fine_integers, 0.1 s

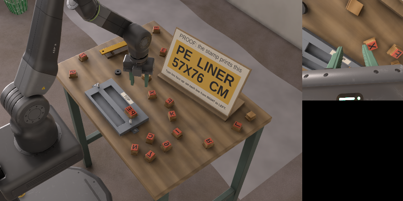R 487 -25 64, -1 0 -100, 70 -72 -1, 44. Base. Camera -72 -870 1114, 39 53 -75, 81 -59 0
48667,-2459,6385,-29084,-11760,103,4386,0,0,0

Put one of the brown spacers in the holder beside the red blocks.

52646,301,6304,-30745,-6544,38,4386,-2,6,4
